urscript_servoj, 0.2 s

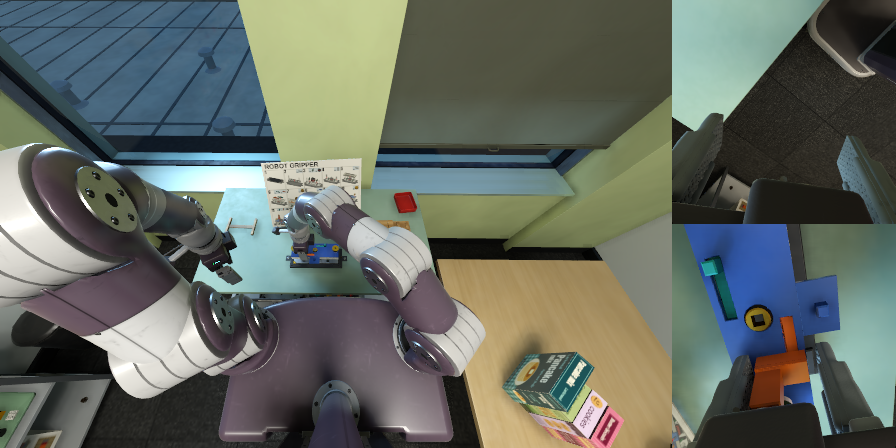R joints -43 57 29 64 0 31 133, 397 127 100, 0 0 -100, -100 0 0, 50. L joints 28 -8 17 140 0 31 -88, 242 287 348, 0 0 -100, -87 -49 0, 94. Torso joints 833. Base. Head 0 58. Camera 10 2 915, 53 0 -85, 0 -100 0
servoj([-0.7502, 0.9990, 0.5001, 1.1104, 0.0039, 0.5355, 2.3220]) # right
rq_move(118) # right
servoj([0.4873, -0.1441, 0.2948, 2.4436, -0.0051, 0.5462, -1.5369]) # left
rq_move(0) # left
set_torso([0.833])
set_base([0.000, 0.000, 0.0000])
set_head([0.0013, 1.0068])

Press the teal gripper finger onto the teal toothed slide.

servoj([-0.7499, 0.9950, 0.5003, 1.1135, 0.0061, 0.5378, 2.3205]) # right
servoj([0.4863, -0.1434, 0.2950, 2.4430, -0.0054, 0.5461, -1.5358]) # left
set_base([0.000, 0.000, -0.0002])
